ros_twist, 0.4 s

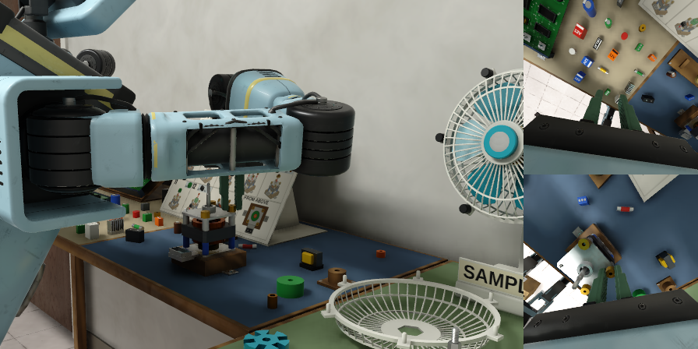R 461 -92 122, 0 0 -100, 90 -44 0, 15. L 403 332 172, 0 0 -100, 35 -94 0, 29. Base. Camera -249 -971 371, 66 73 -17, 75 -66 1

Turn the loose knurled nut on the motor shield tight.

right_twist: {linear: {x: 0.000, y: 0.000, z: 0.000}, angular: {x: -0.01, y: 0.00, z: -1.91}}
right_gripper: {position: 0.000}
left_twist: {linear: {x: 0.000, y: 0.000, z: 0.000}, angular: {x: 0.00, y: 0.00, z: 0.00}}
left_gripper: {position: 0.029}
cmd_vel: {linear: {x: 0.000, y: 0.000}, angular: {z: 0.000}}
